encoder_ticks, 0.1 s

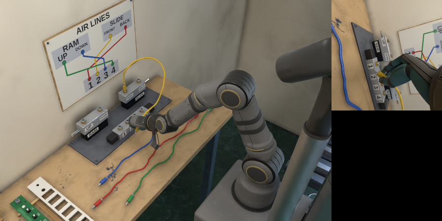R joints -6 20 3 124 31 -25 -54, 555 31 945, 39 -36 -85, 90 35 27, 8, tips 12 28 104, 19 48 106, 3 49 104. Torso joints 558. Base. Camera -116 695 1900, 46 -57 -68, -78 -62 0
1980,2278,2081,3453,2399,1762,1430,8,12,28,104,19,48,106,3,49,104,558,0,0,2048

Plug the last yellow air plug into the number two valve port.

1982,2285,2080,3489,2250,1646,1391,0,15,47,97,17,33,100,3,44,102,558,0,0,2048
